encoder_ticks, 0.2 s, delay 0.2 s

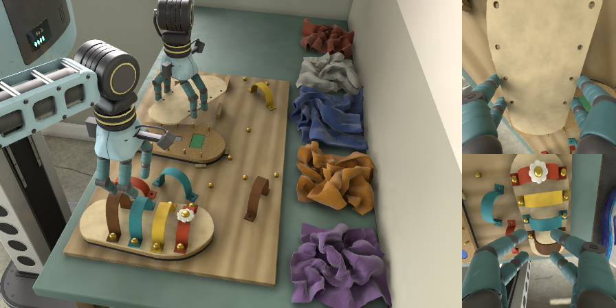R joints 116 73 -115 135 -85 85 -23, 346 -243 137, 0 0 -100, -11 -99 0, 30, tips 19 -23 131, 19 23 131, -19 24 131, -19 -24 131. L joints 90 38 -101 123 -96 81 59, 358 88 70, 0 0 -100, 90 -43 0, 100, tips 19 57 131, 19 -59 132, -19 -55 132, -19 54 132. Torso joints 661. Base. Camera 569 -697 663, -7 72 -69, 99 14 4
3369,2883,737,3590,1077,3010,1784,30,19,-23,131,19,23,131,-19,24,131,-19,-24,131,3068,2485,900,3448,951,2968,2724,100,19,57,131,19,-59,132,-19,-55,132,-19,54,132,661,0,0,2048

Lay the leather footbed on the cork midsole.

3367,2883,735,3590,1075,3009,1784,30,19,-23,131,19,23,131,-19,24,131,-19,-23,131,3074,2379,891,3412,955,2952,2439,85,19,40,134,19,-30,134,-19,-31,133,-19,32,134,662,0,0,2048
